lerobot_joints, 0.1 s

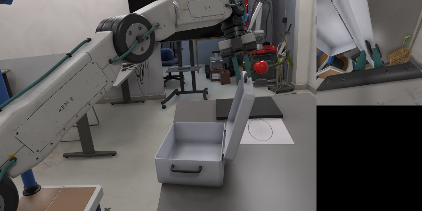R joints -49 54 36 -20 101 -32, 791 491 328, 12 -38 -92, 97 -15 19, 21. Camera 644 -366 537, -16 93 -32, 99 13 -12
{"j1.pos": -48.9, "j2.pos": 54.4, "j3.pos": 36.1, "j4.pos": -20.2, "j5.pos": 101.4, "j6.pos": -32.5, "grip.pos": 19}

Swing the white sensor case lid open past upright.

{"j1.pos": -48.3, "j2.pos": 55.9, "j3.pos": 34.0, "j4.pos": -20.4, "j5.pos": 101.9, "j6.pos": -33.3, "grip.pos": 24}
